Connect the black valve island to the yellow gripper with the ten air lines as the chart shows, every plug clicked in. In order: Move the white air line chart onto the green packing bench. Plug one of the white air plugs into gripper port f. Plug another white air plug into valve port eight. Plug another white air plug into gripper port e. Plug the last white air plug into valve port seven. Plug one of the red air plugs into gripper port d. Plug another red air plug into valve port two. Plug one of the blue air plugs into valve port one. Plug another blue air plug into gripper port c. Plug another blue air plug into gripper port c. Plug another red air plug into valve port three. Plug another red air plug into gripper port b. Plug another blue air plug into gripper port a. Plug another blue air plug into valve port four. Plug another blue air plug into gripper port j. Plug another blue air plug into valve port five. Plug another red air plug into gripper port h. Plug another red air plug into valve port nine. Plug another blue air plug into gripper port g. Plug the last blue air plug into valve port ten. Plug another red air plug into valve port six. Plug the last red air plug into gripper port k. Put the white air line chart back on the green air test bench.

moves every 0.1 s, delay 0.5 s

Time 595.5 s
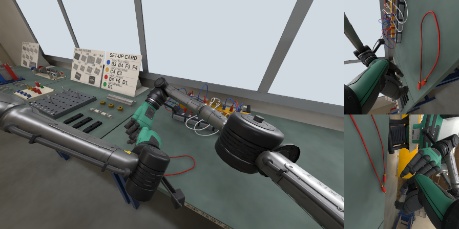C536 R459584331427567488515499401017t515524624i516570625m506543574r490540566l479539560e534548294 L470586316434567534454499411017t515476624i515431625m506457574r490460566l478461560e414513282

R498513500500503500500 L497511500
R502524498500506500500e522514503 L499522498500499500500
R505530498500507500500e523517501 L501532496500498500500
R504528498500507500500e519517499 L500536496500498500500
R501518498 L499533496
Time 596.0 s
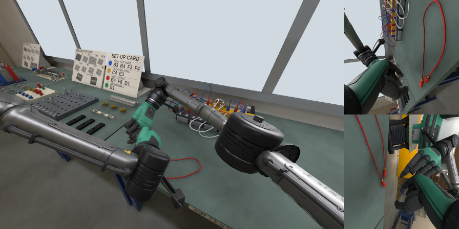C535 R459584331426566488515499401017t515524624i516570625m506543574r490540566l479539560e534548294 L470585317434567534454499411017t515476624i515431625m506457574r490460566l478461560e413514282

L499526498
L499519499
L500513499
L500506500
L500503500
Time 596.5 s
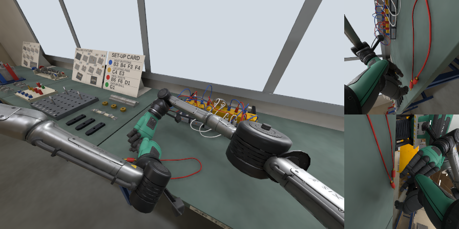C535 R460597330426567496505499400017t515524624i516569625m506543574r490540566l479539560e543556294 L469599315433567532456499410017t515476624i515431625m506457574r490460565l478461560e418522286

R500500501
Lt501499500
Lt501498500i501502500
L500502500i501504500
hold
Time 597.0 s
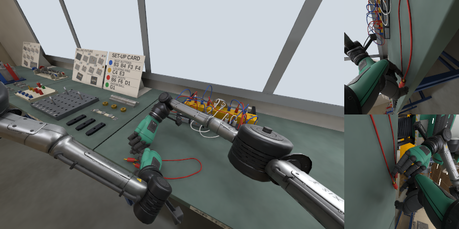C535 R460597330426567496505499400017t515524624i516569625m506543574r490540566l479539560e544556294 L469606315433567533456500410018t515477624i514431625m506457574r490460566l478461560e420526288

Li501505500
Li501505500
Li501506500
L499502499i501507500
Li501508499
L499502499499499500500i501510499
Li501510499
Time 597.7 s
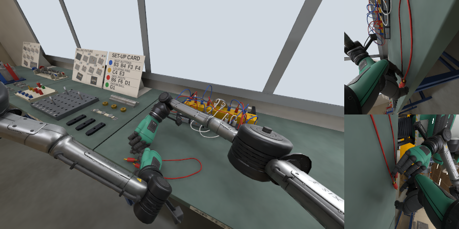C535 R460597330426567496505499400017t515524624i516569625m506543574r490540566l479539560e544556294 L469606315433567533456500410018t515478625i515433626m506457574r490460566l478461560e420526288

Li501510499
Li501511499
L499503499i502511498
Lt500494499
Lt501488498i503514495m500500498r500499498l501500498
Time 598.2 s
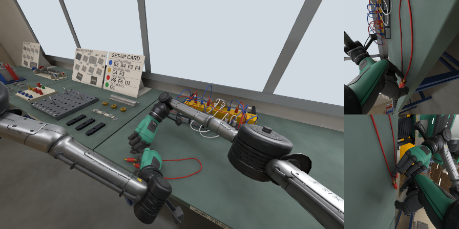C535 R460597330426567496505499400017t515524624i516569625m506543574r490540566l479539560e544556294 L469606315433567533456501410016t515477625i515437627m506457574r490460566l478461560e420526288

R500500500 Lt501482496i503518493m500500497r500500497
Lt501481495i503517492m500500497r500500497l501499497
Li502512494m500500497r500500497
Lm500500497r500500497l501500498
Li502510496m500500497r500500497l500500498
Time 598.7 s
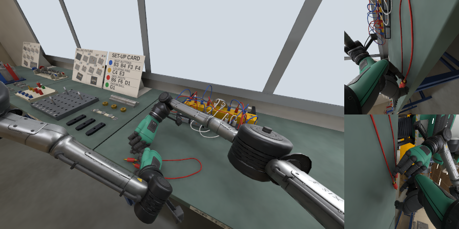C535 R460597330426567496505499400017t515524624i516569625m506543574r490540566l479539560e544556294 L469606315433567533456501410012t515477625i516444626m506457574r490460565l478461559e420526288

Lm500500497r500500497l500500498
hold
Lm500500497r500499497l500499498
hold
Lm500500497l500499498
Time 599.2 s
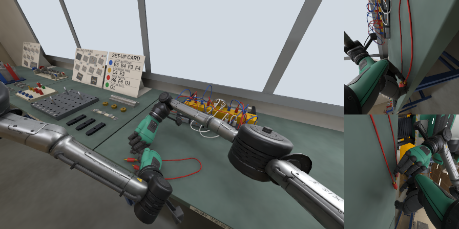C535 R460597330426567496505499400017t515524624i516569625m506543574r490540566l479539560e544556294 L469606315433567532457500410007t515475625i517450624m506457569r490460561l479460556e420526288

hold
Lm500499498r499499499l500499499
L500501500
L500491500e497490498
L499477499r500498499e493483494
L499462499t502488497i501510496l500500499e488477490
L500453499t502493499i500505498e486475488
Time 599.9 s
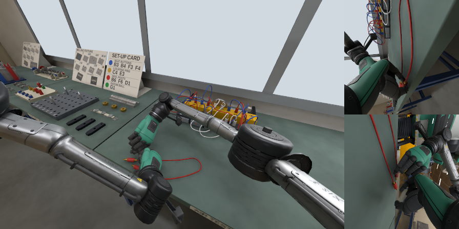C535 R460597330426567496505499400017t515524624i516569625m506543574r490540566l479539560e544556294 L469606315433567532457500410007t515475625i517450624m506456564r490459557l478459552e420526288

L500451499t502495499i500504498e487475486
R500501499 L500451501t502494499i501505498r500501501l501500501e487475485
R500503490501501500500 L501450502t501492498i501507497e488475484
R500509479 L501452501t501490498i502509497
R501513477500501501500 L501458500t501495499i501505498
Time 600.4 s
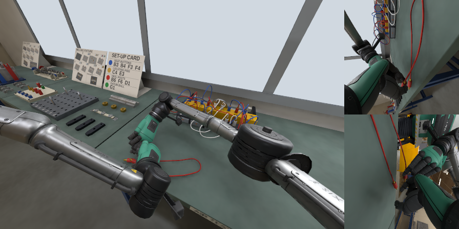C535 R460597330425567496505499400017t515524624i516569625m506543574r490540566l479539560e544556294 L469595314433567532456500410006t514473624i517448625m506455563r490457556l478458551e417520285

R501515481 L500468500
R500516489 L499483500m500500501
R500513497 L499494501
R500508500
R500502500
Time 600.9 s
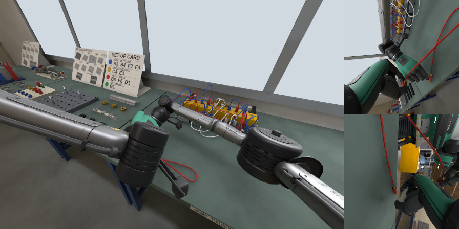C535 R460600323425566497504500400017t515524624i516569625m506543574r490540566l479539560e552560294 L469566315433567532456500410007t515474624i517448625m506455563r490457557l478458552e410506276

Rt500503500i500498500
Rt501508499i501493499m500500498r500500498l500500498
Rt502513497i502488497m500500497r500500497l501500497
Rt501509498i501490498m500500497
Rt501502500i501496500m500500497r500500497l501501497 L501500500
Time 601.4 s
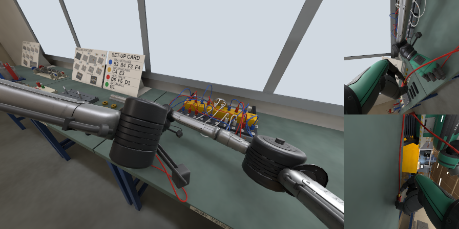C535 R460605321425566497503500400017t515524624i515569625m506543574r490540566l479539560e554563292 L469562315433567532456500410007t516474624i517448624m506455564r490457557l478458552e409504275

Rt500496501i499503501m500500497r500500497
Rt500494502i499506502r500501498l500501498
Rt500496501i499504501m500501500r500501500l500500501
Rt501494501i500506501m500500502r500500502l500499502
Rt501496500m500500503r500500503l500499503
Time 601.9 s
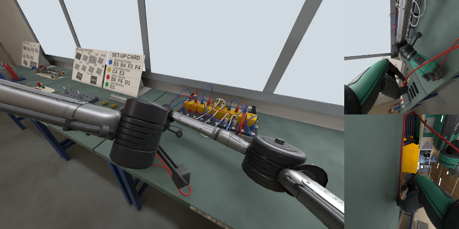C535 R460605321425566497504500400004t515534623i516562624m506543570r490540563l479539556e554563293 L469562315433567532456500410007t516474624i517448624m506455564r490457557l478458552e409504275

Rm500500503
hold
Rl500500501
Rm500500501r500500501
hold
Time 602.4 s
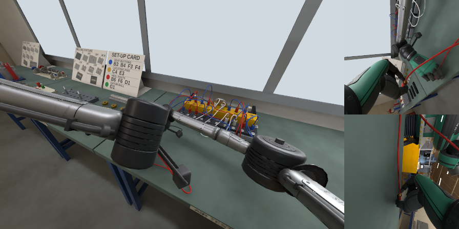C535 R460605321425566497503500400012t515527624i515566625m506543570r490540563l479539557e554563292 L469562315433567532456500410007t516474624i517448624m506455564r490457557l478458552e409504275

hold
hold
hold
hold
hold
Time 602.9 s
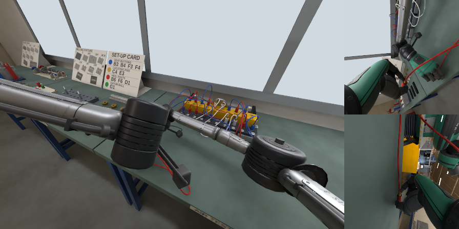C535 R460605321425566497503500400014t515526624i515566625m506543572r490541564l479539558e554563292 L469562315433567532456500410007t516474624i517448624m506455564r490457557l478458552e409504275

hold
R500492499
R499483499500502499500
R499482500500506500500t500499500m500500502r500500501l500500501e511492501
R499490500500510500500
R498497500500513500500 Lt500495499i501506498
R498503500500514500500
R499508501500510500500
R499512500500506500500
R499513500
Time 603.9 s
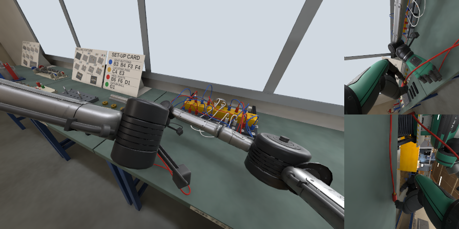C535 R460600321425566500499500400015t515526624i516569625m506543573r490541565l479539559e556561293 L469562315433567532456499410007t516474624i517448624m506455564r490457557l478458552e409504275

R500511500
R500506500
hold
R500502499500500500500i500501500
Rt500499501
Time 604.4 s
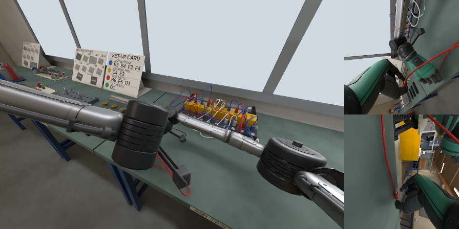C535 R459604322427567515479500402016t515525624i515569625m506543574r490541566l478539559e563565291 L469563315433567532456499410007t515474624i517448624m506455564r490457557l478458552e409505275

hold
Ri500501501
Rt501499500
Rt501506500i500497501
Ri500495500
R499501500t501506500i501494500
Rt501506500i501493500
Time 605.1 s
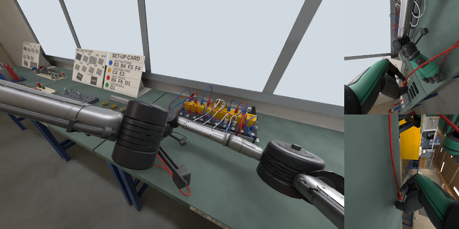C535 R459605322427566515479499402016t514524625i515568625m506543574r490541566l478539559e563566291 L469563315433567532456500410007t515474624i517448624m506455564r490457557l478458552e409505275

Rt501506500i501493500
Rt500505500i501492500
Rt500506499i501491499
Rt500502500i501493499
Rt501507498i502490497m500500499
Rt502513495i503484494m500500497r500500497l501500497
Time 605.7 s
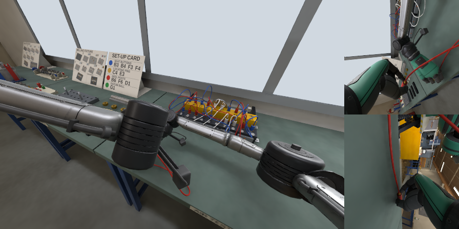C535 R459605322427566515479499402007t515532625i515564626m506543574r490541566l478539559e563566291 L469563315433567532456500410007t515474624i517448624m506455564r490457557l478458552e409505275

Rt502517493i503481492
Rt502517494m500500497
Ri503481493m500500497r499500497l501500498
Rm500500497l501500498
Rm500500497r500500497l500500498
